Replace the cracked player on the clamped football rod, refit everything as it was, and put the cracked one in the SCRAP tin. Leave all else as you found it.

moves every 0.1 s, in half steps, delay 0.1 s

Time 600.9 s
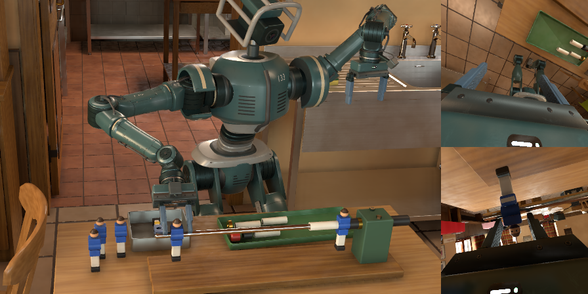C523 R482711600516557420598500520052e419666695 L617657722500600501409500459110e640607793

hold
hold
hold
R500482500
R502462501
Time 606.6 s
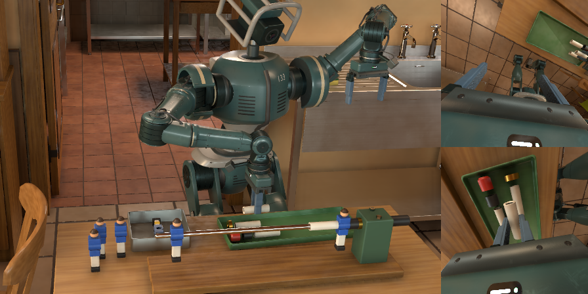C523 R530730668501600500474500597020e452665669 L617657722500600501409500459110e640607793

R396484432499502502500
R394482431499504502500e423486544
R394482431e432488546
R394484431e445494546
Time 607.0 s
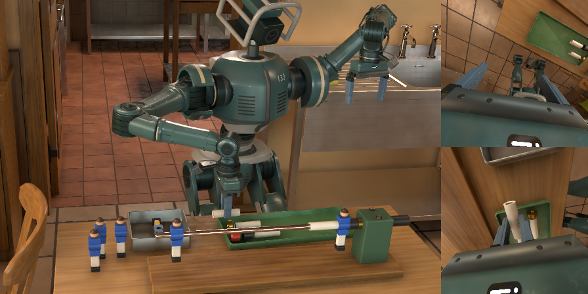C523 R508726653500600500476500597020e435663679 L617657722500600501409500459110e640607793

R396484432499502502500e454496540
R396482432
R394482431499502502500
R394482431500502500500
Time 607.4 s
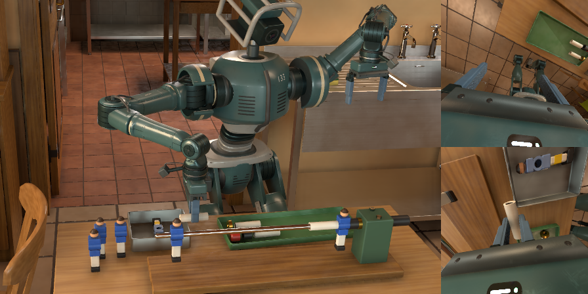C523 R485722638500600500477500597020e426662687 L617657722500600501409500459110e640607793

R396484432
R396484432499502502500
R398484429
R410484420499502502500
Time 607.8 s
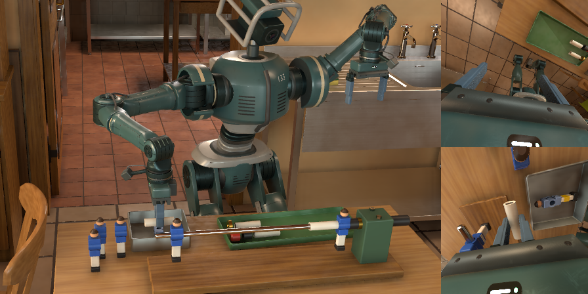C523 R462718623501600500479500598020e425662688 L617657722500600501409500459110e640607793

R429486412e545488459
R461492409
R496494414499500502500
R524500443
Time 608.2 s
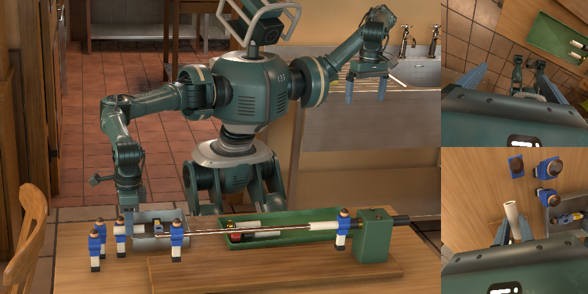C523 R450716605501600500480500598020e438660677 L617657722500600501409500459110e640607793

R537500475
R528500494499500502500
R514500498
R506500499
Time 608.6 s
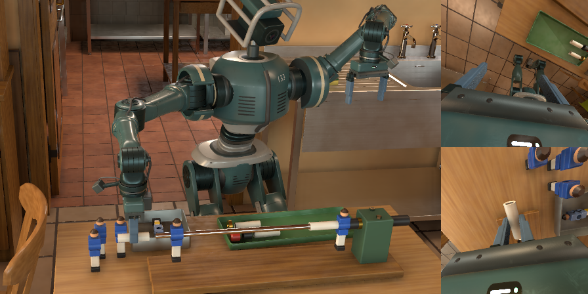C523 R455716600500600500480500598020e443660674 L617657722500600501409500459110e640607793

hold
hold
hold
R507500501
R515500504
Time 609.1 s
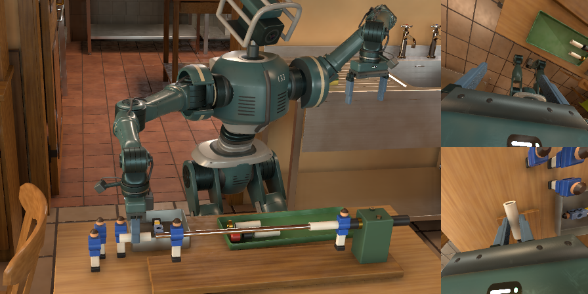C523 R456716600500600500480500598020e443660674 L617657722500600501409500459110e640607793

R522500504
R524500506
R535500507
R553500510
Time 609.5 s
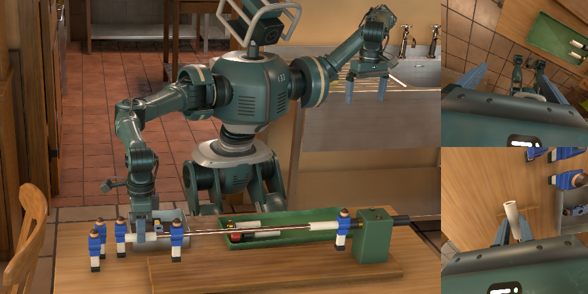C523 R460716601500600500481500598020e443660674 L617657722500600501409500459110e640607793

R561500512
R563500513
R563502513
R563502513
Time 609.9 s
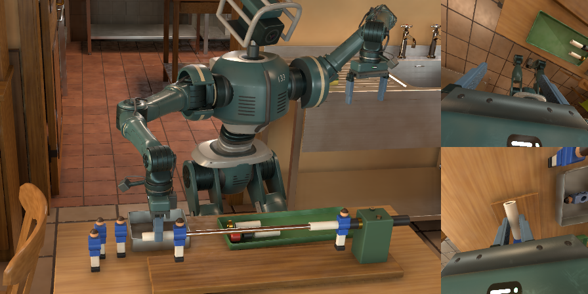C523 R473716603500600500480500598020e445660673 L617657722500600501409500459110e640607793

R553502510
R537500508500500500515
R519500505
R507500501
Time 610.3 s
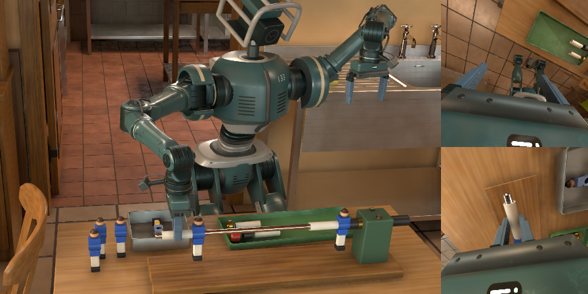C523 R483716605500600500480500598029e447660672 L617657722500600501409500459110e640607793

hold
hold
hold
R497486500
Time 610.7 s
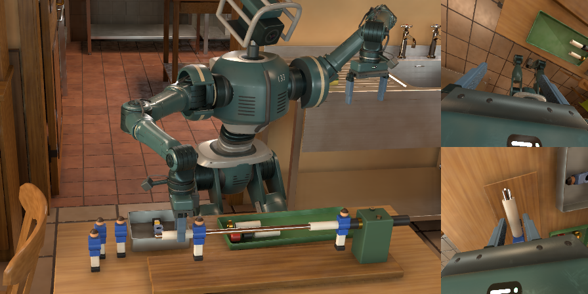C523 R483716605500600500480500598035e447660671 L617657722500600501409500459110e640607793

R493472502500500500511
R480462513
R460460525
R432470539
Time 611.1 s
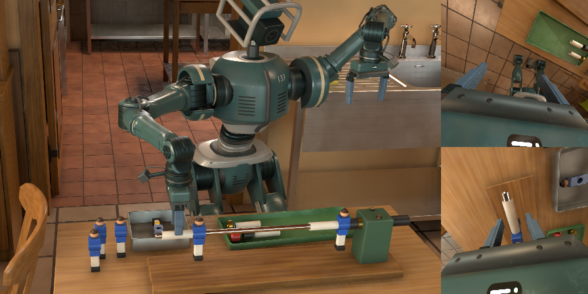C523 R479709608500600500480500598046e443658674 L617657722500600501409500459110e640607793

R411480550
R401488560
R401488560
R402488558
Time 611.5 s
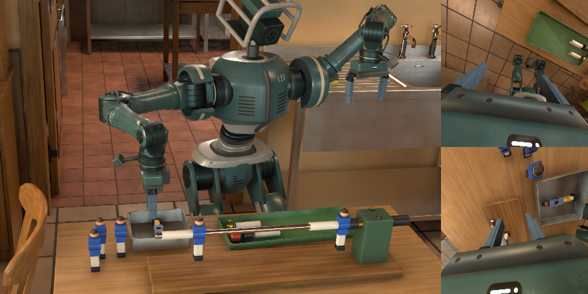C523 R459705620500600500480500598046e426659687 L617657722500600501409500459110e640607793

R407492555
R427512545
R451534531
R473546515
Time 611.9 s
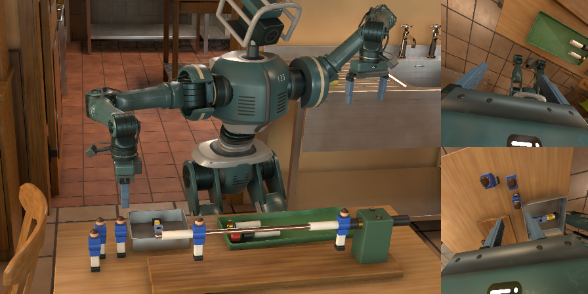C523 R443707629500600500480500598046e416662699 L617657722500600501409500459110e640607793

R491544505
R500530500
R501514498
hold
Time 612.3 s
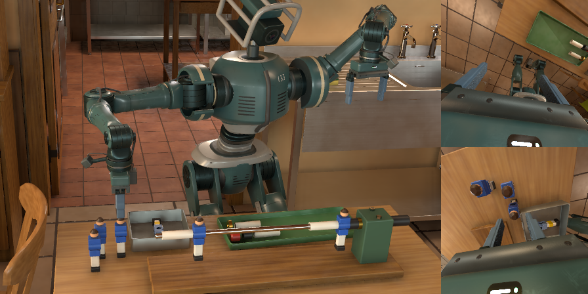C523 R442714630500600500480500598046e416662700 L617657722500600501409500459110e640607793

hold
R500500500
hold
R500502500
R500514500
R500528500
R500546500
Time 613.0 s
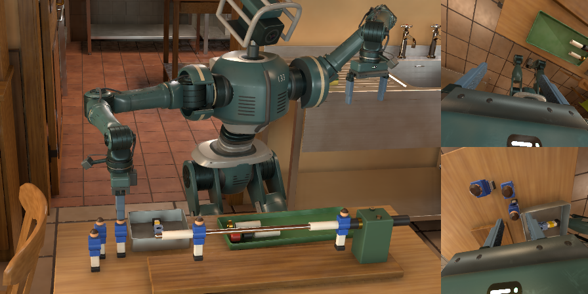C523 R442716630500600500480500598046e416663700 L617657722500600501409500459110e640607793

R501558498500498500500
R500560500
R500552500500498500500
R500536500
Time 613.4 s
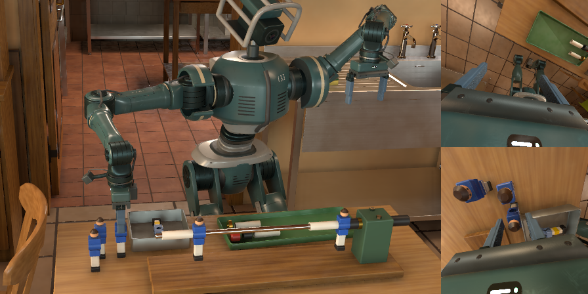C523 R442728630500600500479500598046e416664700 L617657722500600501409500459110e640607793

R501522498
R501510498
hold
hold
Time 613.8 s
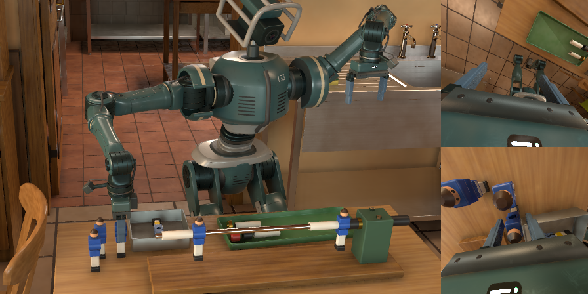C523 R442732630500600500478500598046e417664699 L617657722500600501409500459110e640607793

R499500502500500500460
R499500502500500500460
R500500500500500500460
hold
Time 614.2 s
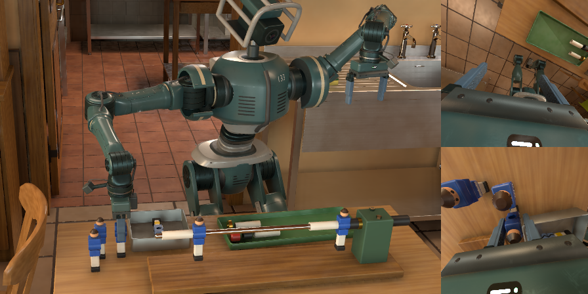C523 R442732630500600500478500598027e416664699 L617657722500600501409500459110e640607793

hold
hold
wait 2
R501482498
R503464492
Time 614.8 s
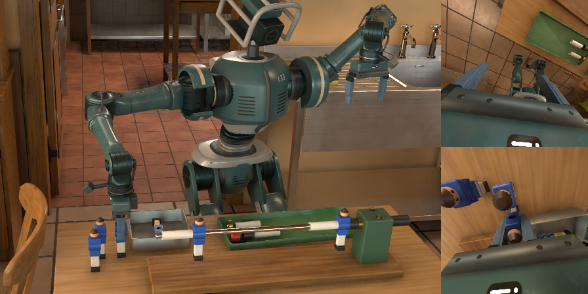C523 R442732630500600501478499598024e416664699 L617657722500600501409500459110e640607793

R515454471e514490475
R528458444e535486451
R541466418500502500500e556486427 Le503496500
R547474407e575490419
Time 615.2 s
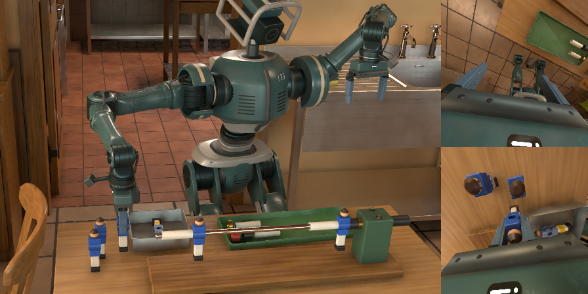C523 R446723621500600501479500598024e424662690 L617657722500600501409500459110e641606793

R549478407e586490418
R549480414
R547486443497502500500
R542492475
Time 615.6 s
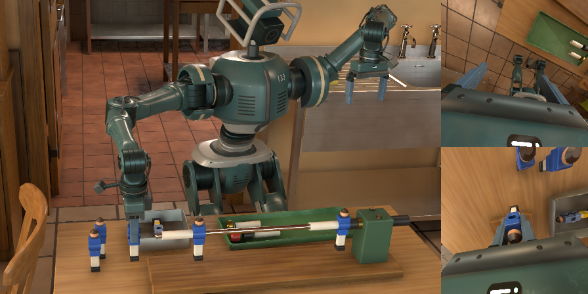C523 R457718602500600501479499598024e441660675 L617657722500600501409500459110e640607793

R525498494
R511500499
hold
R502500501
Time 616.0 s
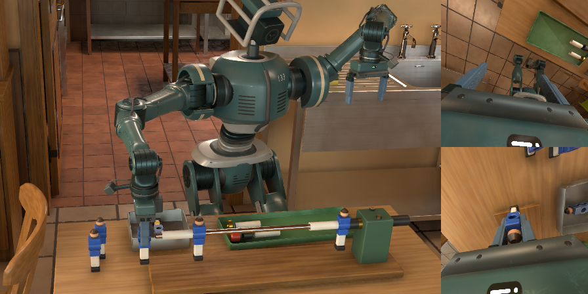C523 R461718601500600500480500598024e443660674 L617657722500600501409500459110e640607793

hold
hold
R506500502
R515500504
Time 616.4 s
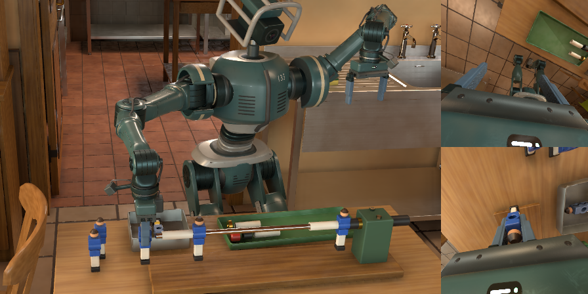C523 R462718601500600500480500598024e443660674 L617657722500600501409500459110e640607793

R519498505
R525498504
R542500507
R559500512
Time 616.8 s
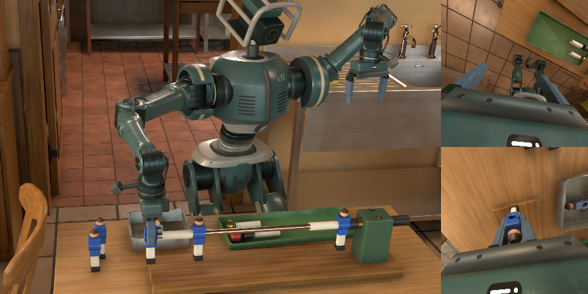C523 R468718602500600500480500598024e443660674 L617657722500600501409500459110e640607793

R559500512
R547500511501500498520
R526500505
hold
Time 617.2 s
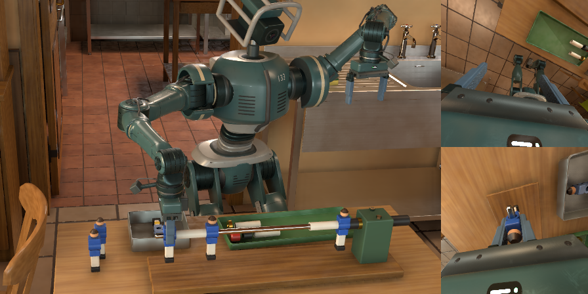C523 R478718604500600500480500598034e445660672 L617657722500600501409500459110e640607793

hold
hold
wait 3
R500484500
R502464501
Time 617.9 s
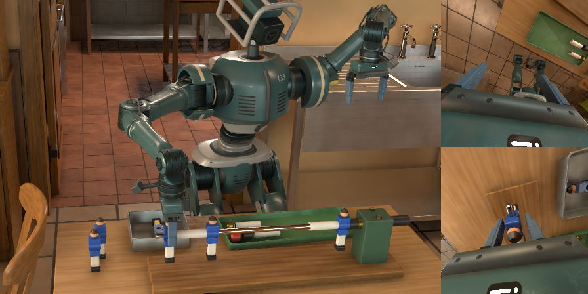C523 R478718604500600500480500598044e445659672 L617657722500600501409500459110e640607793

R503430502
R505408506500500500494
R523410520500498500500
R543432536
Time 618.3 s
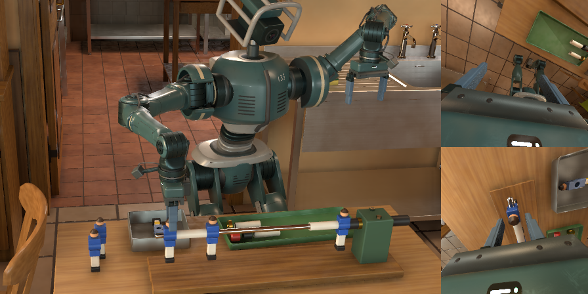C523 R479702605501600500480500598039e445654673 L617657722500600501409500459110e640607793

R564472555
R580508570500498500500e492494504
R588532576
R590540577500498500500
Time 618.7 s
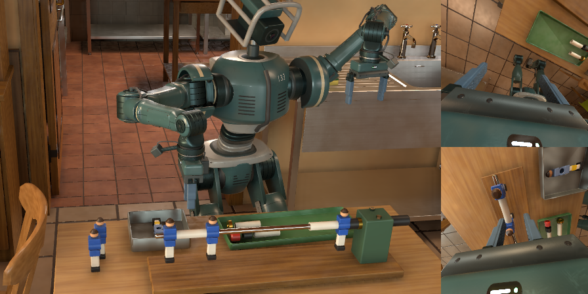C523 R493698618500600500479500598038e444652674 L617657722500600501409500459110e640607793

R590544577501496498500
R589544574
R589544574503498500500
R590544577502498501500
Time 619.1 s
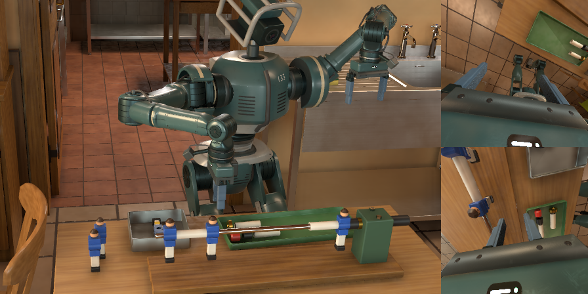C523 R512707634500600500477500597038e448655671 L617657722500600501409500459110e640607793

R590544577500498500500e550504478
R590544577501496498500
R588542576
R585544573501498498500
